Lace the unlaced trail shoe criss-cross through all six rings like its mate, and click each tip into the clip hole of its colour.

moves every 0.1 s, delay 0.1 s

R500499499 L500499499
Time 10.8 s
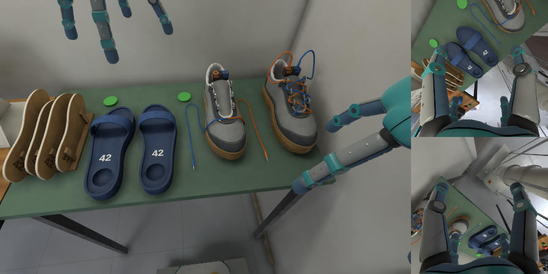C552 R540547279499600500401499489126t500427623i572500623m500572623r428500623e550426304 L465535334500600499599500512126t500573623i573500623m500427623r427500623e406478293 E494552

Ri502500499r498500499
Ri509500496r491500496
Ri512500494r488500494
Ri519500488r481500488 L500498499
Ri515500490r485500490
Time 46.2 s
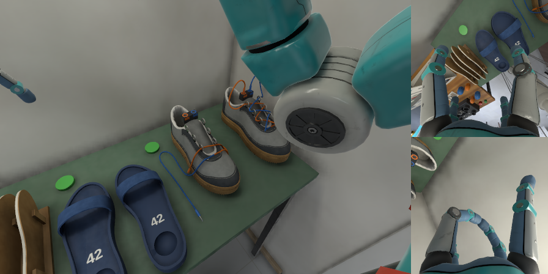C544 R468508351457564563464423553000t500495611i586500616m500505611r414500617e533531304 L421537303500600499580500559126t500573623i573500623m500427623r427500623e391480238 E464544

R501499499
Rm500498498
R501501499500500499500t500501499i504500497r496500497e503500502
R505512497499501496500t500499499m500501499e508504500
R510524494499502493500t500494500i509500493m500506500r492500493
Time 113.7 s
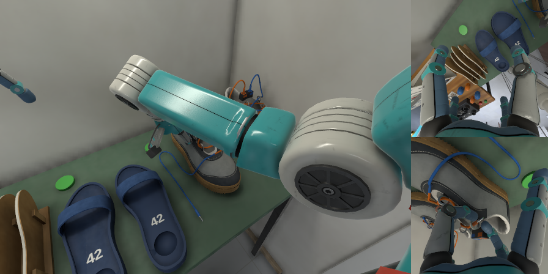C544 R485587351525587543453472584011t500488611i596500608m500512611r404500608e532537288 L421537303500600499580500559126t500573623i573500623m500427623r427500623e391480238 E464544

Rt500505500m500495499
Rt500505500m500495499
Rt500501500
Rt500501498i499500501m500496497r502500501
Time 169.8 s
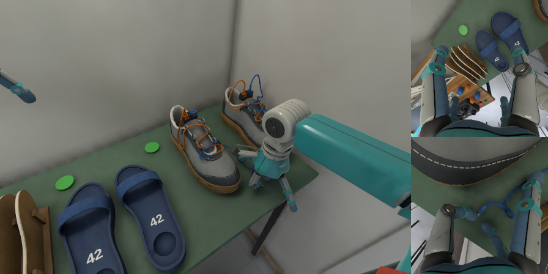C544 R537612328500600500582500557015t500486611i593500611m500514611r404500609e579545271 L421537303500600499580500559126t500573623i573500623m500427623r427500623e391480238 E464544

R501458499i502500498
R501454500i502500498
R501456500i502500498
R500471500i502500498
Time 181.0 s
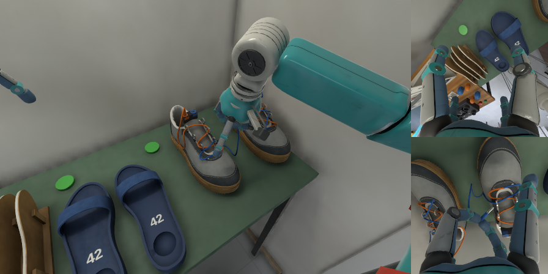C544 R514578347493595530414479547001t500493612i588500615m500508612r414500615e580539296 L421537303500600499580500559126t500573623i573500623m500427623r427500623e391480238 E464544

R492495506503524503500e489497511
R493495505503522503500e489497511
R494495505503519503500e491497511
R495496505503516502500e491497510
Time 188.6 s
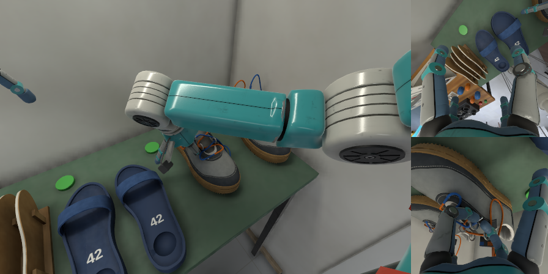C544 R489590344521587545447472580006t500491611i596500608m500511611r408500612e547537302 L421537303500600499580500559126t500573623i573500623m500427623r427500623e391480238 E464544

Rt500505500m500494499
R501500500500501501500t500505500m500494499
R498500499499504507500t500505500m500493500
R494500498498506512500t500502498m500497497
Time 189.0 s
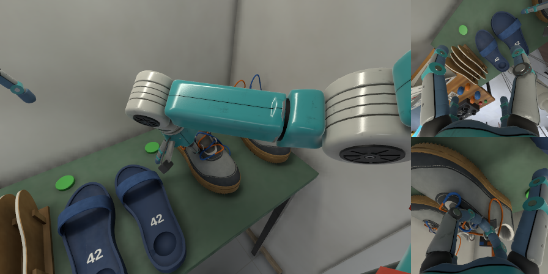C544 R489590345521587545448471580000t500495612i596500608m500507612r408500612e548537302 L421537303500600499580500559126t500573623i573500623m500427623r427500623e391480238 E464544

R495500498498504509500t500505496i496500503m500492494r498500498
Rt500507495i495500504m500490493r501500501
R499498499500500501500i495500504r503500502
Ri495500504r503500502
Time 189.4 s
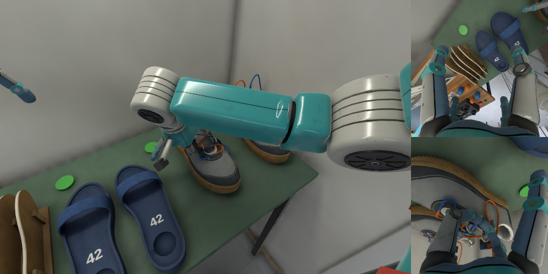C544 R487590344513590542456468584000t500496612i594500610m500507613r409500613e549538300 L421537303500600499580500559126t500573623i573500623m500427623r427500623e391480238 E464544

Ri495500504m500490493r503500502
Rt500506495i495500504r505500503
Ri494500504r505500503
hold
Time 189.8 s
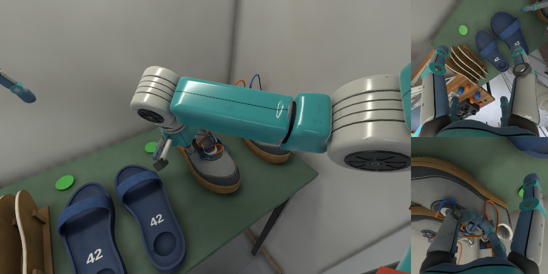C544 R487590344513590542456468584000t500496613i588500615m500507614r413500616e549538300 L421537303500600499580500559126t500573623i573500623m500427623r427500623e391480238 E464544

Ri495500503r505500503
Ri495500503
hold
R497500499500502501500
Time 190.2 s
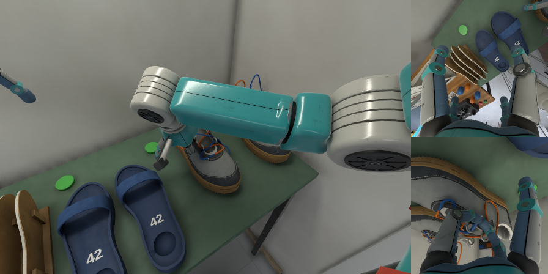C544 R487590344513590542456468584000t500496613i583500618m500507614r418500619e549538300 L421537303500600499580500559126t500573623i573500623m500427623r427500623e391480238 E464544

R494502498500504501500
R492502498500505501500
R492501498500504501500
R492498497499499504500
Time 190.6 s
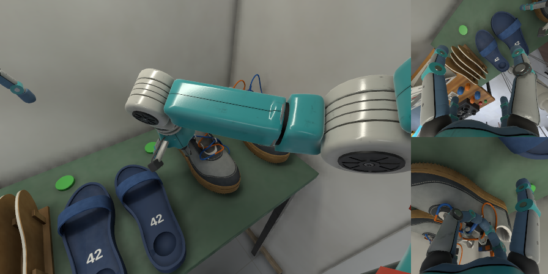C544 R485591344514590541460467586000t500496613i580500620m500507614r418500619e546538300 L421537303500600499580500559126t500573623i573500623m500427623r427500623e391480238 E464544

R492494496498495506500
R494489496498495505500
R494485496497497505500
R497483497497497505500
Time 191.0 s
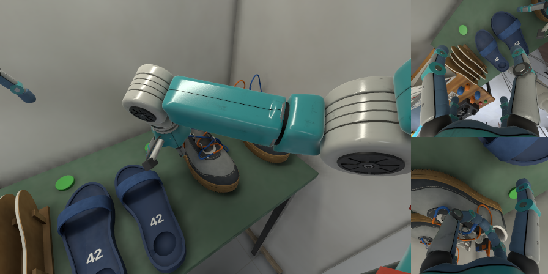C544 R481589342507592539459467585000t500496613i580500620m500507614r418500619e546538299 L421537303500600499580500559126t500573623i573500623m500427623r427500623e391480238 E464544

R499481498496496507500
R500481498495496508500
R501481499495496507500
R502481500496496507500
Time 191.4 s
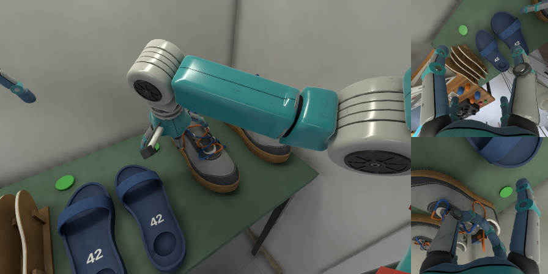C544 R480582341496594534459468585000t500496613i580500620m500507614r419500620e550538300 L421537303500600499580500559126t500573623i573500623m500427623r427500623e391480238 E464544

R503481501496496508500
R503482501495496508500
R503483501496496507500
R502488501498497504500
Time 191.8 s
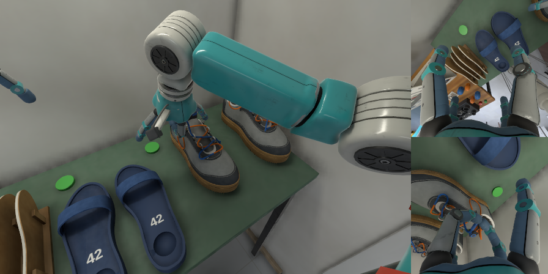C544 R480575342483595526457469585000t500496613i580500620m500507614r419500620e555538301 L421537303500600499580500559126t500573623i573500623m500427623r427500623e391480238 E464544

hold
hold
hold
hold
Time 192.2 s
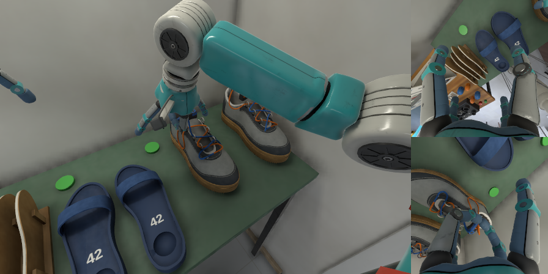C544 R481572342479595524456469584000t500496613i580500620m500507614r419500620e556538302 L421537303500600499580500559126t500573623i573500623m500427623r427500623e391480238 E464544

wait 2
R497488499499500505500
R493477499499499509500
R491472499499498511500
R491471500499498512500
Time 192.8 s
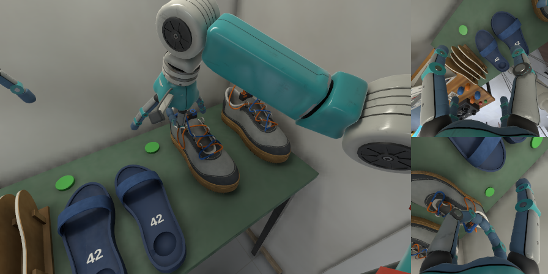C544 R479567342473593523458467584000t500496613i580500620m500507614r420500620e557538302 L421537303500600499580500559126t500573623i573500623m500427623r427500623e391480238 E464544

R491470500498498513500
R491470499498498513500
R490470499499499513500
R490470499499499512500e499498503
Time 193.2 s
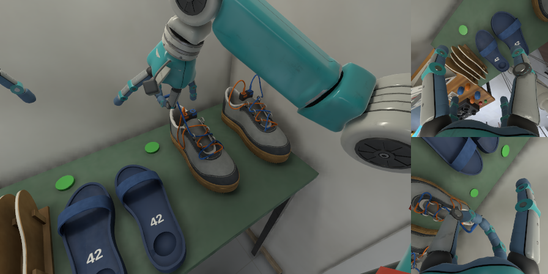C544 R474555342455587520462461584000t500496613i580500620m500507614r420500620e557538302 L421537303500600499580500559126t500573623i573500623m500427623r427500623e391480238 E464544

R490470500499499509500
R490470500499499506500
R490470499
R490469499
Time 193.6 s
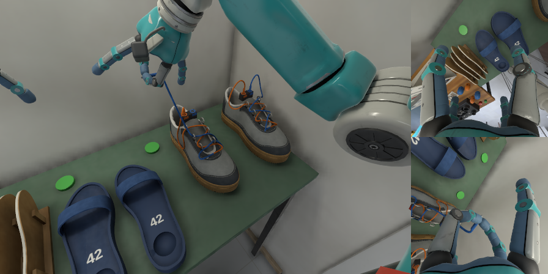C544 R469542342443581518466458584000t500496613i580500620m500507614r420500620e554537304 L421537303500600499580500559126t500573623i573500623m500427623r427500623e391480238 E464544

R489469499
R490470500
R490470500
R490471499
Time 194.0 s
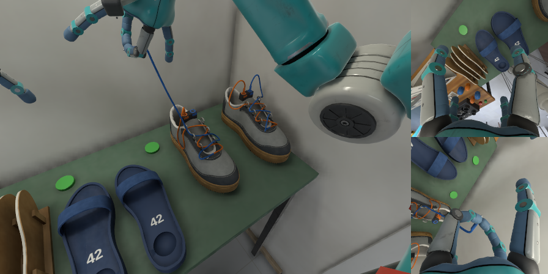C544 R464530342443580517466458584000t500496613i580500620m500507614r420500620e546532310 L421537303500600499580500559126t500573623i573500623m500427623r427500623e391480238 E464544

R491475499
R494480499
R497489499
hold
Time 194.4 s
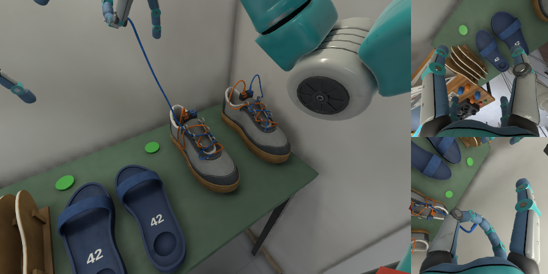C544 R460519342443580517466458584000t500496613i580500620m500507614r420500620e539527314 L421537303500600499580500559126t500573623i573500623m500427623r427500623e391480238 E464544

hold
R501498499
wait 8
R507505494503494498500
R513511488505487495500
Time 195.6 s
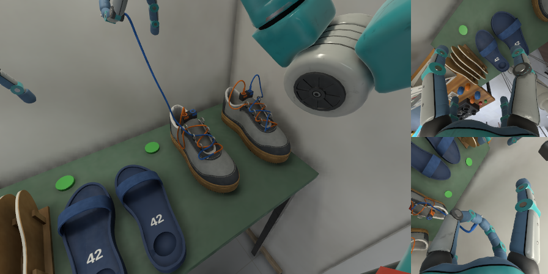C544 R460519342443580517465458584000t500496613i580500620m500507614r420500620e539526314 L421537303500600499580500559126t500573623i573500623m500427623r427500623e391480238 E464544

R515514486506484493500
R515515486506484493500
R514516487506484493500e521501506
R514516487506485493500e524497510
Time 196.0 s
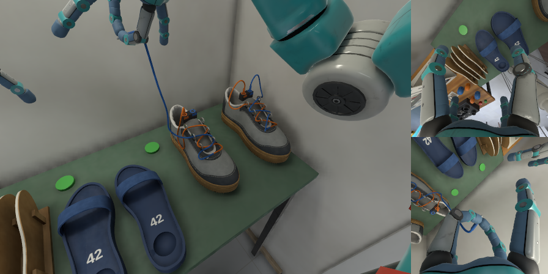C544 R467526336448584512443455569000t500496613i580500620m500507614r420500620e545528315 L421537303500600499580500559126t500573623i573500623m500427623r427500623e391480238 E464544

R514517487506485493500e522497508
R513517487506484493500
R512517487506484493500
R512518488506484493500
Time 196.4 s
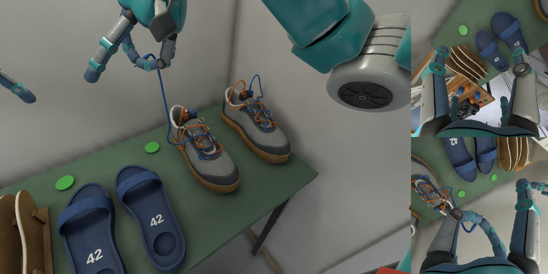C544 R472534331454589509425456549000t500496613i580500620m500507614r420500620e555527318 L421537303500600499580500559126t500573623i573500623m500427623r427500623e391480238 E464544

R513519489505484493500
R512519489505485493500
R511519489506485494500
R510519489506484494500
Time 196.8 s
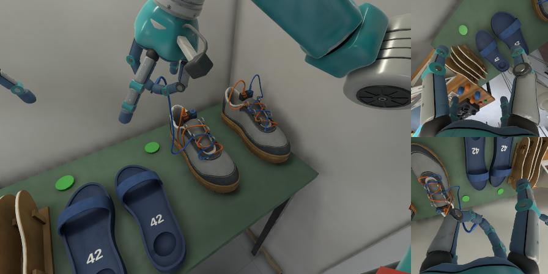C544 R477543326462592507411462526000t500496613i580500620m500507614r420500620e560527319 L421537303500600499580500559126t500573623i573500623m500427623r427500623e391480237 E464544

R511520490506484493500
R510520490506485493500
R510521491506485493500
R509521491506484493500
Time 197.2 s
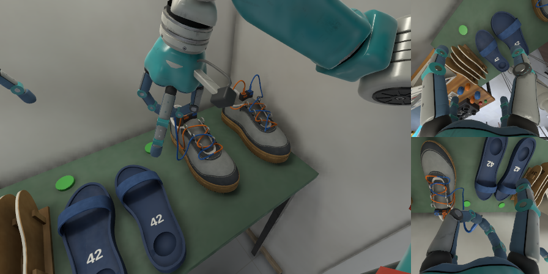C544 R482552322470595507405470501000t500496613i580500620m500507614r420500620e565527319 L421537303500600499580500559126t500573623i573500623m500427623r427500623e391480238 E464544

R509521491506484493500
R508521491506485493500
R508522492506485493500
R508522492506484494500
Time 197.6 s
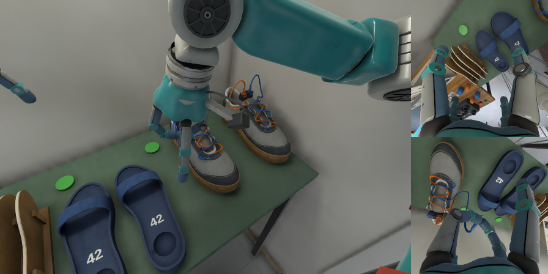C544 R486562318478597510405481476000t500496613i580500620m500507614r420500620e567526320 L421537303500600499580500559126t500573623i573500623m500427623r427500623e391480238 E464544

R507522493506484494500
R507522493506485493500
R506522493506485493500
R506524493505486493500
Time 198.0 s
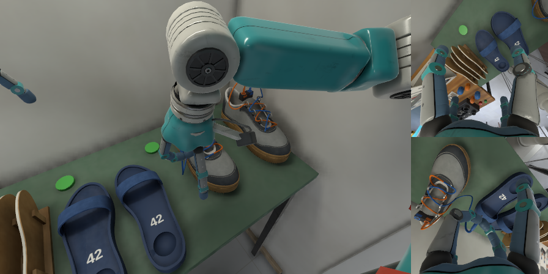C544 R489572316485598515412494453000t500496613i580500620m500507614r420500620e568526320 L421537303500600499580500559126t500573623i573500623m500427623r427500623e391480238 E464544

R507530495499491494500
R507537497493497494500e500511488
R508541496491500494500e498513485
R509542494491500494500e497511487
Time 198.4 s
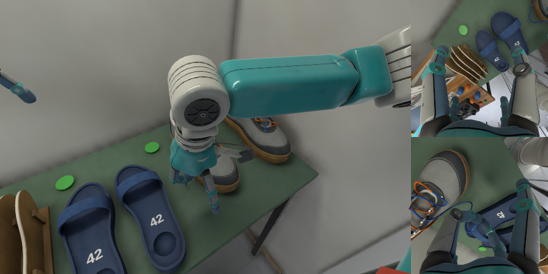C544 R492587314493599510417500444000t500496613i580500620m500507614r420500620e567528318 L421537303500600499580500559126t500573623i573500623m500427623r427500623e391480238 E464544

R510541491492500495500
R511537489495500497500
R511531488498500499500
R510525488
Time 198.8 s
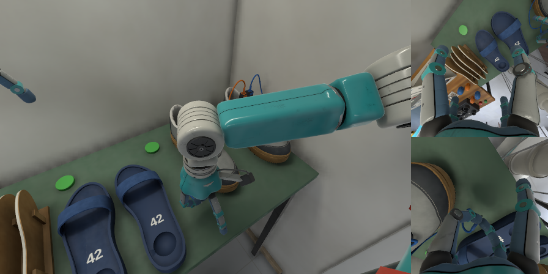C544 R496604310500600500418500443000t500496613i580500620m500507614r420500620e566532313 L421537303500600499580500559126t500573623i573500623m500427623r427500623e391480238 E464544

R509519488500500500500
R507514490
R505508493
R504504495
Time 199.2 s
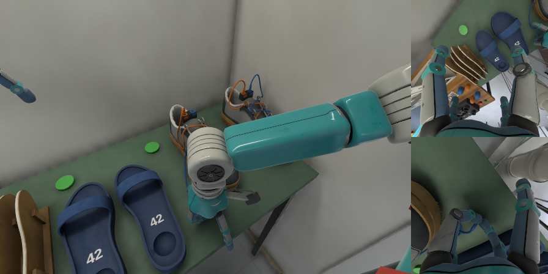C544 R500613306500600500418500443000t500496613i580500620m500507614r419500619e568535309 L421537303500600499580500559126t500573623i573500623m500427623r427500623e391480238 E464544

R504503495
R504503495
hold
R502501498i499500500r505500503
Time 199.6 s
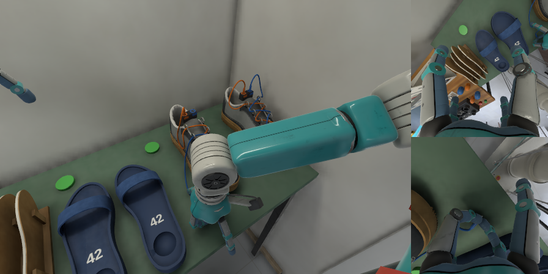C544 R501614304499600501418500443000t500497613i580500620m500507614r413500616e569535307 L421537303500600499580500559126t500573623i573500623m500427623r427500623e391480238 E464544

Rt500502497i503500498m500494494r502500501
Rt500495498i511500493m500501496r495500497
Rt500490499i514500491m500506497r491500493
Rt500490500i513500491m500508499r492500493
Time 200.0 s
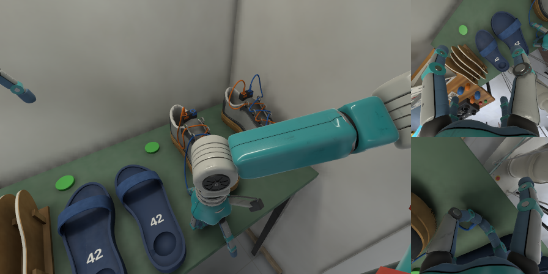C544 R501614304499600500418500443000t500494611i586500616m500507611r410500613e569535307 L421537303500600499580500559126t500573623i573500623m500427623r427500623e391480238 E464544

Rr494500495
Rm500503500
Rm500501500r497500497
Ri501500499
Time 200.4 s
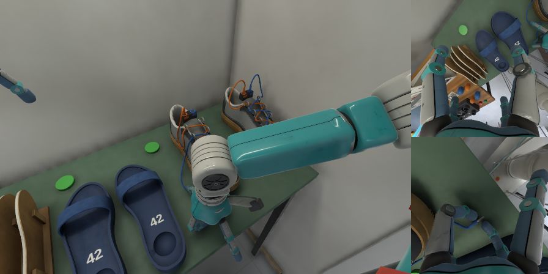C544 R501614304500600500418500443015t500486612i596500609m500514611r404500609e569535307 L421537303500600499580500559126t500573623i573500623m500427623r427500623e391480238 E464544

Rr499500499
Rr499500499
hold
Rr498500498
R500497500
R500488500
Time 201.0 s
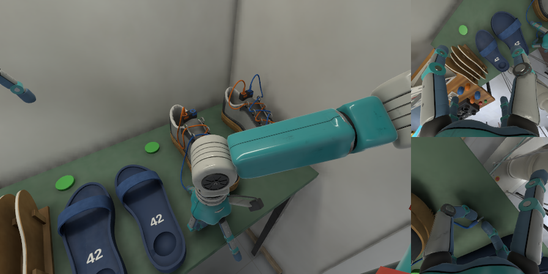C544 R501614304500600500418500443015t500485612i595500610m500514611r406500610e569535307 L421537303500600499580500559126t500573623i573500623m500427623r427500623e391480238 E464544

R501476500r497500497
R501465500
R500458500
R498455502
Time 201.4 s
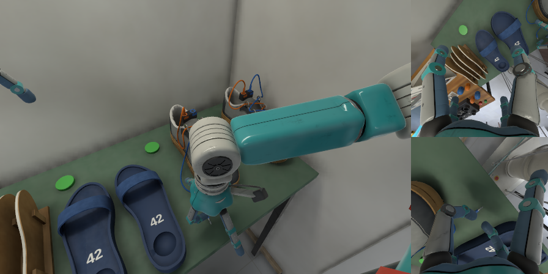C544 R501603304500600500417500443015t500485612i595500610m500514611r406500610e571534310 L421537303500600499580500559126t500573623i573500623m500427623r427500623e391480238 E464544

R497457503500503500500
R498473502500522499500
R499490500500541500500
R500498498500551500500
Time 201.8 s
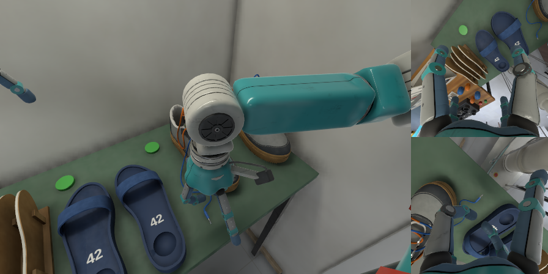C544 R500589305500600500407500463015t500485612i595500610m500514611r406500610e572531313 L421537303500600499580500559126t500573623i573500623m500427623r427500623e391480237 E464544

R501499499500553500500
R501499500500552500500
R500499500500552500500
R500499500500552500500
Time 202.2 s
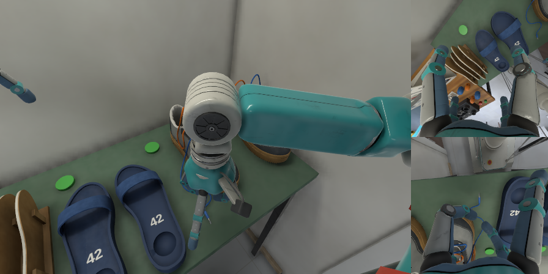C544 R500589305500600500408500539015t500485612i595500610m500514611r406500610e572539300 L421537303500600499580500559126t500573623i573500623m500427623r427500623e391480238 E464544

R500499499500553500500
R500499499500553499500
R500499500500552500500
R500498500501552500500
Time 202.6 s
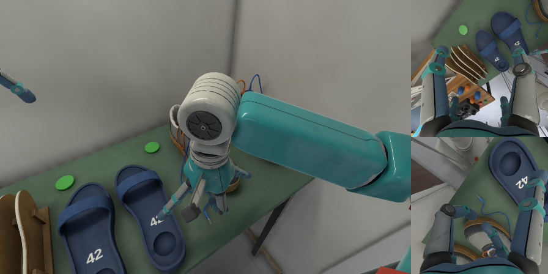C544 R500589305500600499463501593015t500485612i595500610m500514611r406500610e569544286 L421537303500600499580500559126t500573623i573500623m500427623r427500623e391480238 E464544

R500498500501553500500
R500498499500552500500
R500499499500552500500
R500499500500552500500
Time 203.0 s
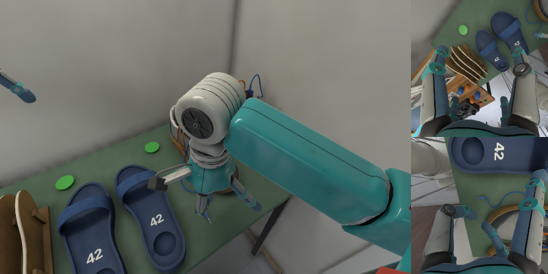C544 R500589305500600500539500592015t500485612i595500610m500514611r406500610e562547270 L421537303500600499580500559126t500573623i573500623m500427623r427500623e391480238 E464544

R500501500500548500500
R500514500500531500500
R500527500
R500530500e505501502
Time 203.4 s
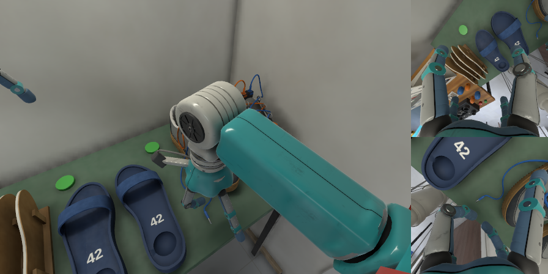C544 R500593305500600499583500556015t500485612i595500610m500514611r406500610e554546258 L421537303500600499580500559126t500573623i573500623m500427623r427500623e391480238 E464544

R500527500e505501504
R500521500501500500500e502500503
R500515500
R500507499
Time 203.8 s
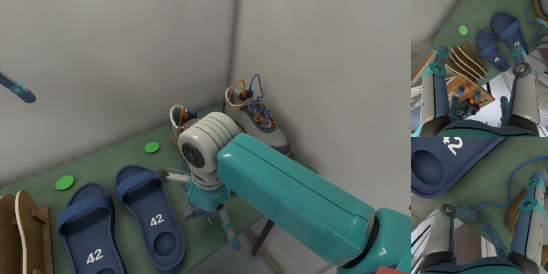C544 R500605305500600500583500556015t500485612i595500610m500514611r406500610e555546259 L421537303500600499580500559126t500573623i573500623m500427623r427500623e391480238 E464544

hold
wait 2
R501499500
hold
hold
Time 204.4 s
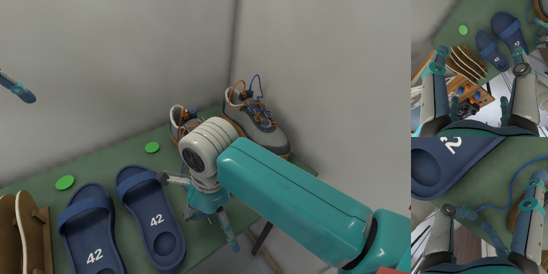C544 R500606305500600500583500556015t500485612i595500610m500514611r406500610e555546259 L421537303500600499580500559126t500573623i573500623m500427623r427500623e391480238 E464544

hold
R499505503500504500500
R498510506500507500500
R498513506500507500500
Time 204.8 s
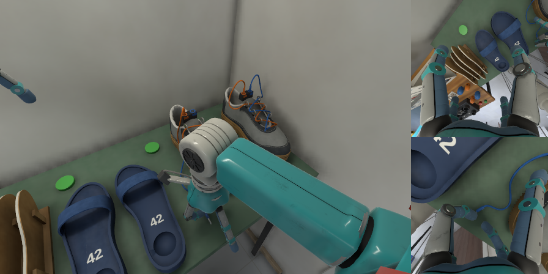C544 R500608306500600500585500553015t500485612i595500610m500514611r406500610e555546259 L421537303500600499580500559126t500573623i573500623m500427623r427500623e391480238 E464544

R499514505500506500500
R500512503500504500500
R500510501
R501506500
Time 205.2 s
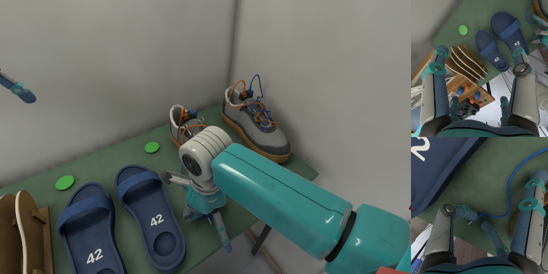C544 R499614308501600500588500547015t500485612i595500610m500514611r406500610e552546261 L421537303500600499580500559126t500573623i573500623m500427623r427500623e391480238 E464544

hold
hold
Rt500505499m500496500r498500498
Rm500495500
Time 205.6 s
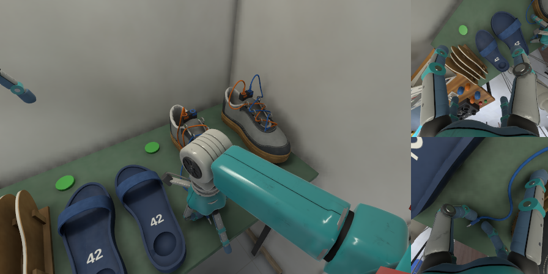C544 R499615308500600500588500547015t500485612i595500610m500514611r406500610e552546261 L421537303500600499580500559126t500573623i573500623m500427623r427500623e391480238 E464544

Rt500505500m500495500
Rt500505500m500495500
Rt500505500m500495500
Rt500505500m500495500
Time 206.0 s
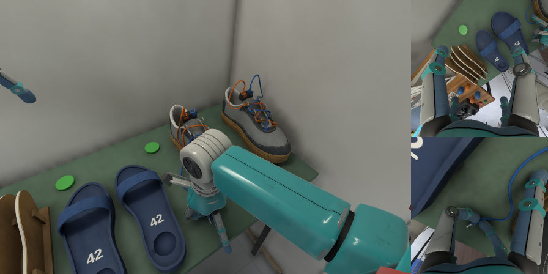C544 R499615308500600500588500547003t500492611i595500610m500509612r406500611e552546261 L421537303500600499580500559126t500573623i573500623m500427623r427500623e391480238 E464544

Rt500502499i501500499m500497498r498500498
Rt500505496i499500501m500492494r501500500
Ri496500503r503500502
R500495500i495500504m500492495r504500503
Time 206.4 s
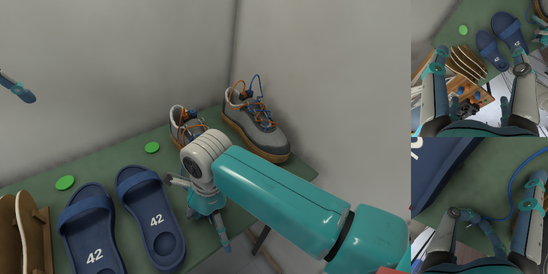C544 R499615308500600500588500547000t500494612i594500610m500507612r408500612e552546261 L421537303500600499580500559126t500573623i573500623m500427623r427500623e391480238 E464544

R500489500i495500504r503500502
R500480499i495500504
R500472499i495500504r499500500
R500463499i497500502
